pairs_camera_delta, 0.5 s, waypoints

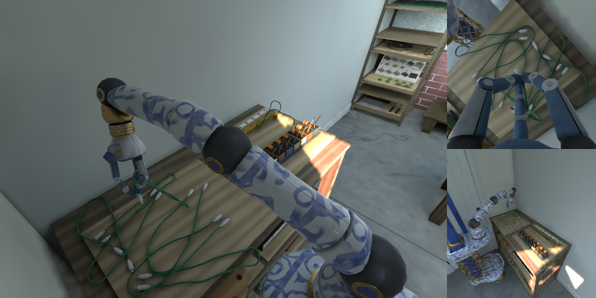R -235 107 645, 12 96 26, -85 -3 52, 2, tips 0 -10 145, 9 3 148, -8 1 147. Base. Camera 1537, -3 -78 -63

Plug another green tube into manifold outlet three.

position x=-2 y=-12 z=-1 rotation rx=+2.4 ry=-3.6 rz=+0.7 grip=-2 thumb thumb_x=+0 thumb_y=+3 thumb_z=-1 index index_x=-13 index_y=-6 index_z=-7 middle middle_x=+12 middle_y=-4 middle_z=-6 | base forward=+0 left=+0 turn_left=+0.0
